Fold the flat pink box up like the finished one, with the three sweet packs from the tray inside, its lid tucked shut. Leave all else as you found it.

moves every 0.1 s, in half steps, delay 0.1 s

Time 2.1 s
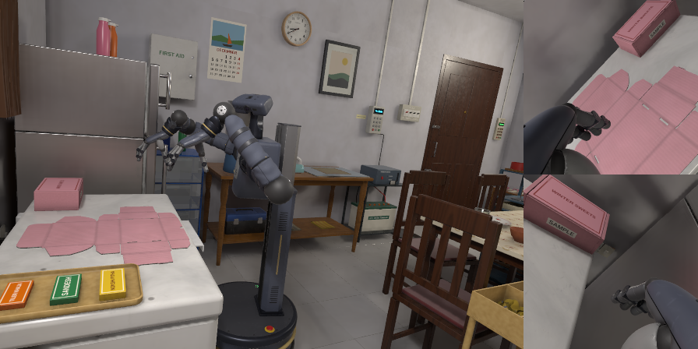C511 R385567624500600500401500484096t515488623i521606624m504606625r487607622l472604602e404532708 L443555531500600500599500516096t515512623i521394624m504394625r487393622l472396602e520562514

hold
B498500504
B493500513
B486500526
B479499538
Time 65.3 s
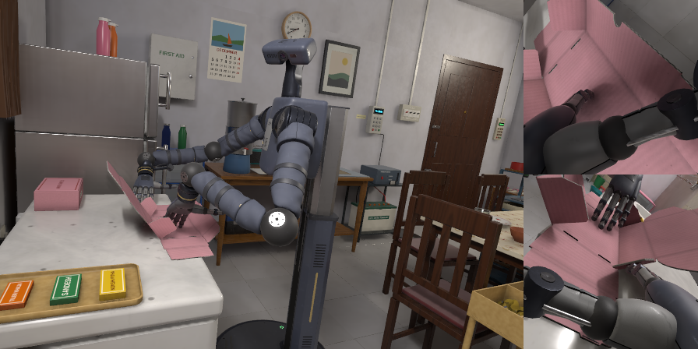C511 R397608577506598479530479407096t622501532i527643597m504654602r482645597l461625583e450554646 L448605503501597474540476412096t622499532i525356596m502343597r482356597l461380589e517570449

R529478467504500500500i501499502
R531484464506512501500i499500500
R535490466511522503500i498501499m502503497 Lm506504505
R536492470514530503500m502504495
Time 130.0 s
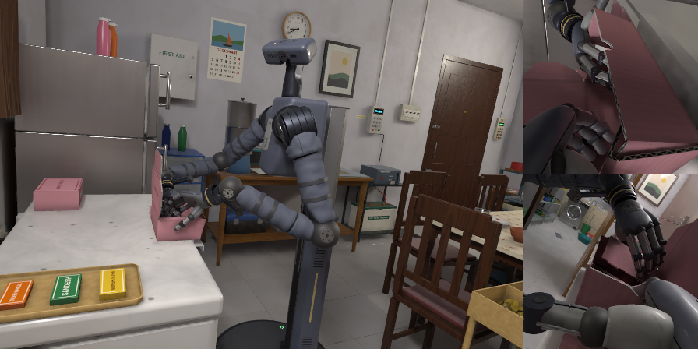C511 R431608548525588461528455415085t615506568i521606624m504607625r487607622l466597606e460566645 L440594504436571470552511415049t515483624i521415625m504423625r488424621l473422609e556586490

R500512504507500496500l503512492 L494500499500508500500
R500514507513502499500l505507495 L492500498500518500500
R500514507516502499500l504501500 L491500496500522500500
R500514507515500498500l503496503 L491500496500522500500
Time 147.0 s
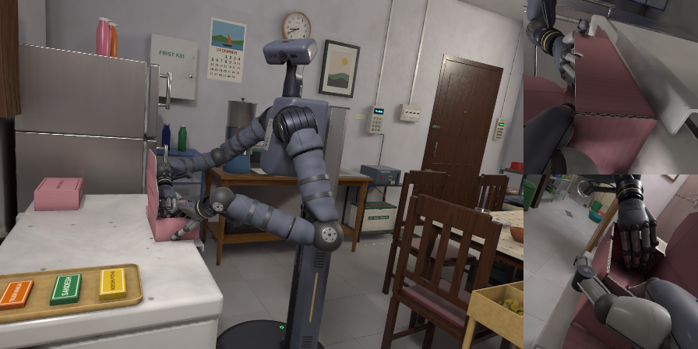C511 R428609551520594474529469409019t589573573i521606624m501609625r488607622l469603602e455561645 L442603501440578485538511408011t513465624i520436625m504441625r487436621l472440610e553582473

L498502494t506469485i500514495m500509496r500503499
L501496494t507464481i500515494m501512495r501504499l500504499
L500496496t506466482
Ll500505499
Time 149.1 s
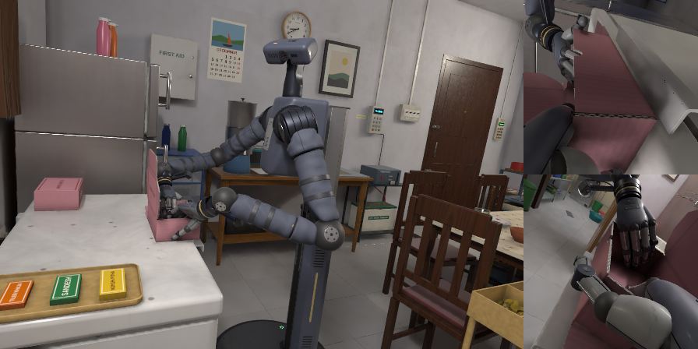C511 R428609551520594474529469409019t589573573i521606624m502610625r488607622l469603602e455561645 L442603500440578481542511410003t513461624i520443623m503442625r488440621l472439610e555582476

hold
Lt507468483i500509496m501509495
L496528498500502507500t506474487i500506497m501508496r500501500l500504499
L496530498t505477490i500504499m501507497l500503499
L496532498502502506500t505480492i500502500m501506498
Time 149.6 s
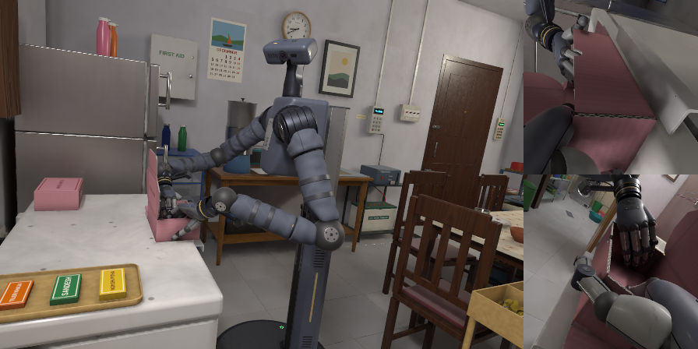C511 R428609551520594474529469409019t589573573i521606624m502610625r488607622l469603602e455561645 L442603500440578482542511410004t513461623i521443623m503442625r488440621l472439610e555582476

L498534497t504482493i500501500m501505498r500501500
L498534497500504507500t504483494
L498536497500504507500t504484495i500500499l500503499
Lt504485495m500504498
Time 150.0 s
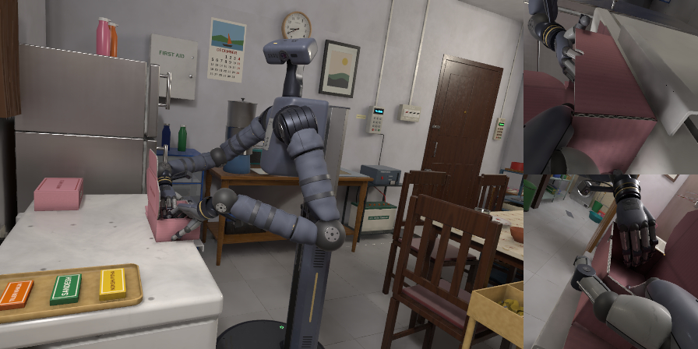C511 R428609551520594474529469409020t589573573i521606624m502610625r488607622l469603602e455561645 L442603500440578483542513410005t512462624i521443623m504442625r488439621l472438609e555582476

hold
Lt504486495i500500501l500502500
hold
R501516502 L497532495
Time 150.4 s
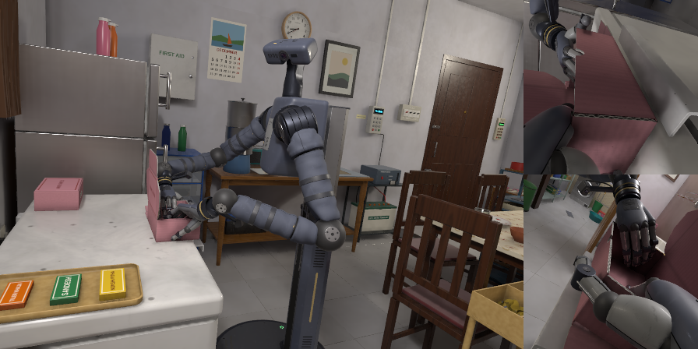C511 R428609551520594474529469409020t589573573i521606624m502610625r488607622l469603602e455561645 L442604500440578483543513411005t512462624i521442623m504442625r488439621l472438609e555582476

R500506500512500500500 L497522495
R501496497518500505500 L498510497
R506498498513500506500t500502497m503495500 L502508499t504487496r500501500
R517502504m503493500 L508508502500506507500l500503499
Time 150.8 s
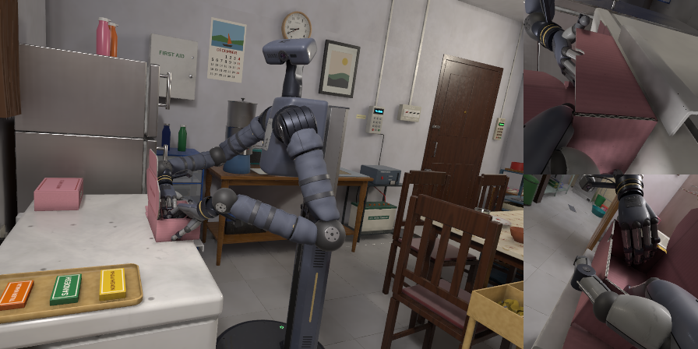C511 R428608551518596479529474408019t589573573i521606624m503610625r488607622l469603602e454559645 L442603500440578483542513410006t513462624i521442624m504441625r488439621l472438610e555582475

R520504509504502500500m504492500 L512508504
R513504506t500501498m503490500 L509508504502504506500
Rt500500499m501490501 Lr500502499
Rt504495501m499491503 Ll500503499
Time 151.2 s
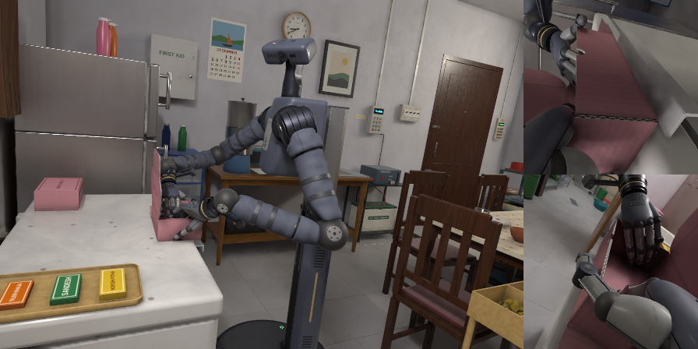C511 R430607551516597480528476407016t589575570i521606624m506606624r488607622l469603602e455559648 L444603500438577484540513409006t512462624i521442624m504441625r487439622l472437610e557581474

R499500498500500500500t508490500m496493504 L499500498500500500500
Rt508490500m494494504
Rt501498501m493498502 Ll500502500
Rt495505502m494501500
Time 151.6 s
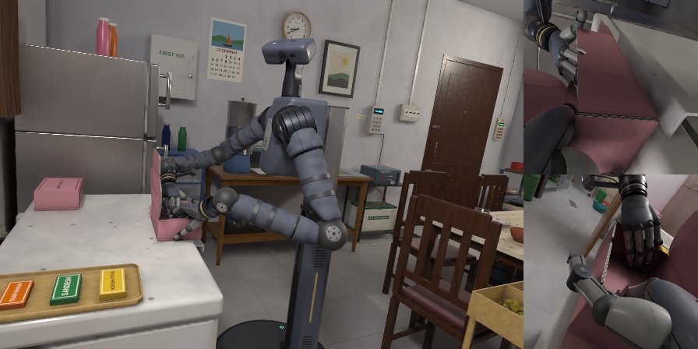C511 R431607551517596479529475408023t596567570i521606624m504603627r488607622l469603602e455559648 L443603500439578484540513409006t513462624i521442624m504441625r487439621l473438609e556581474

R499506503t492508502m497505498 Lr500501500
Rm501507496 Lt502487495
R501506502t497502501m505507495 L502504503i500500499l499502500
R504504502t498500501m509506495 L504506502500502504500
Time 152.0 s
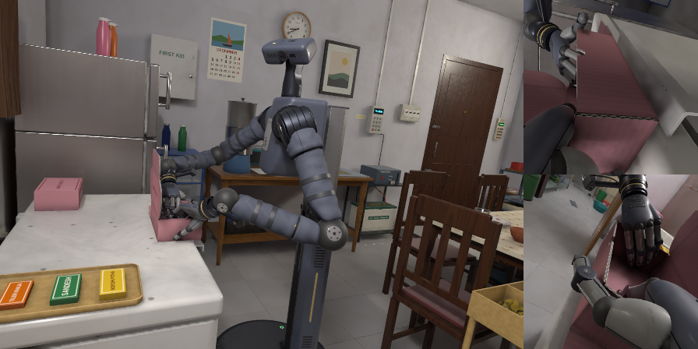C511 R431607551517596479529475407019t590573572i521606624m500608625r487607622l469603602e455559648 L443603500439578484540513409006t513462624i521442624m504441625r487439621l473438610e557581474

R505504504502502499500t499500502m508500498 L506508501502502506500r501502499
R503504505503502498500m501496502 L508510502502502506500l500503499
R502508503t500500502m496495504 L507512500t503487496l500504499
R501512502r499497501 L504512500r500501500
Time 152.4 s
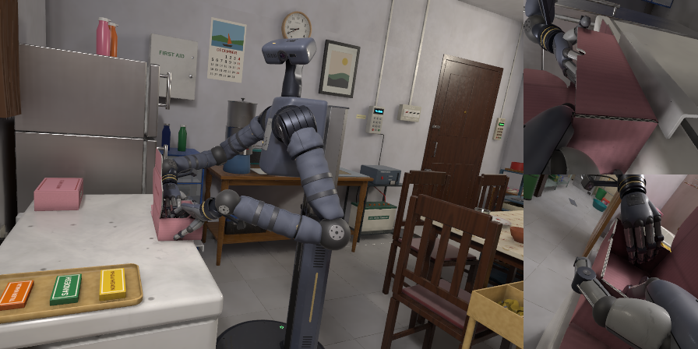C511 R431608552517597480527476407020t588573574i521606624m509611622r488608621l469603602e456559648 L444603501437576485539515409006t512462624i521441623m504441625r488439621l472437610e559580473

R500514500m494494503r499496501 Ll500503499
R500514500t500500499m492491504r499495501 Ll501503499
Rt500501498m491490504r500495501
Rt501501497m492489504 Lr500502499l501502500
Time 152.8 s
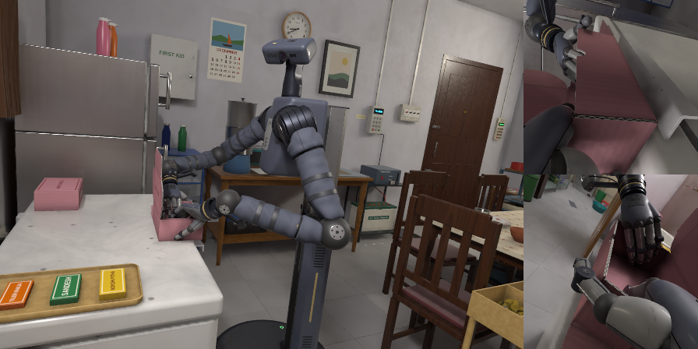C511 R432608552517596479528475407020t588573575i521606624m505611624r487606622l469603602e456560649 L444603501437576485539514409006t512463624i521442623m504442625r488439621l472438610e558580473

Rt502496501i500499500m497490502r501502500l501501500
R497514499507502500500t500474521i500497501m503494500l503501501 L499516498499506503500
R498514501t484454539i500493502m504492500 L497520495498508501500r500501500l500503499
R505484508508502509500t457447544i500488503m503488501l502500501 L497524495498506501500t504486495
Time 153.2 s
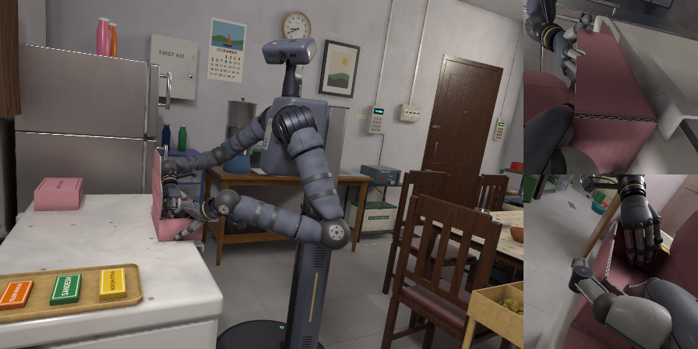C511 R432608552517596478528474407026t590566579i521605624m501611625r488606622l470604601e456560649 L444603501438577486539514409006t512463624i521442623m504442625r488439621l472438610e558580473

R513442518510504520500t437459531i499487503m502487502 L497528495500506500500
R507412515510502520500t449480514
R492404510511498510500t458467499i500511497m500506500 L498528497t504487496
R473420521509496504500t473468494 L496528500501502502500i500499501r500501500
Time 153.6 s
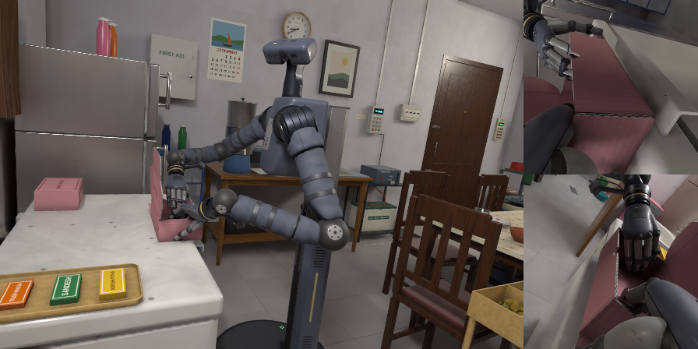C511 R434597555506598483528482406068t536512625i520592628m504599626r488606622l471603603e456554655 L444604500439578487537513408006t512463624i520442623m504443625r488440621l472440609e556579470

R462446545507494500500t489479496
R457472563504492500500t499496499
R455494571503492501500t504503502e508476531
R457518567503492501500e512486526
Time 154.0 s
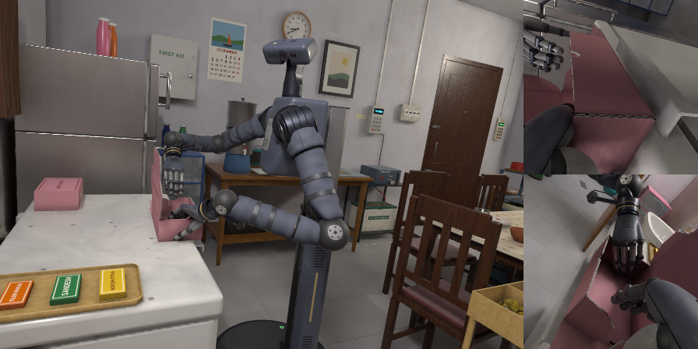C511 R427584565504599488533488406096t512485622i521605624m504606626r488607622l472601604e453546659 L444604500439578488537514408005t512462624i520442623m504442625r488440621l472440609e556579470

R462536557502494499500t502502501e512500516
R476552534e510510505
R491564508
R503552479
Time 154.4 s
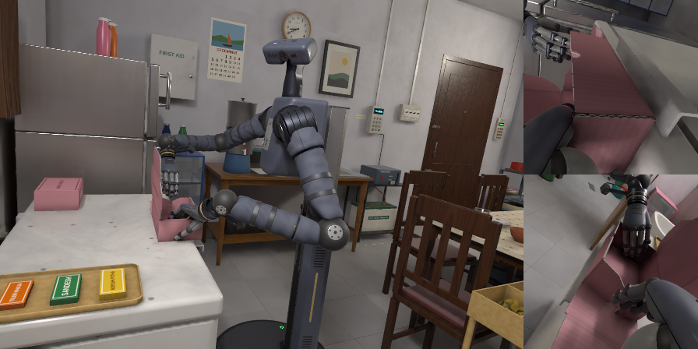C511 R420591577505599489536488408096t515488623i521605624m504606626r488607622l472601604e456546663 L444604500439578488537514408005t512462624i520442623m504442625r488440621l472440609e556579470

R513526457
R516510447
R519506443
R519504443
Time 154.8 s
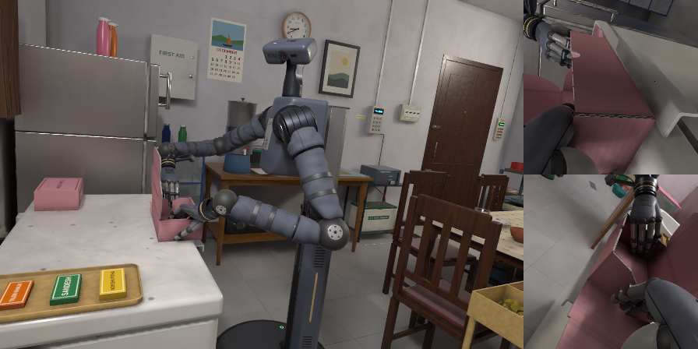C511 R423598570505599489536488408096t515488623i521605624m504606626r488606622l472601604e455550659 L444604500439578488537514408005t512462624i520442623m504442625r488440621l472440609e556579470

R515502445
R503498482i500501500
R484494531
R473492562
